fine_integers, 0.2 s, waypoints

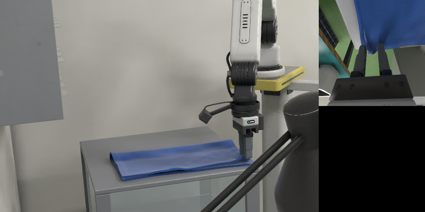R 504 111 910, 0 0 -100, -71 -70 -1, 20. Camera 1634 594 1327, -82 -52 -23, -53 85 -6
50441,11069,90982,-28944,12084,-15,1998

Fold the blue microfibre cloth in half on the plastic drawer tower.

51083,9384,92883,-29003,12110,-107,1998
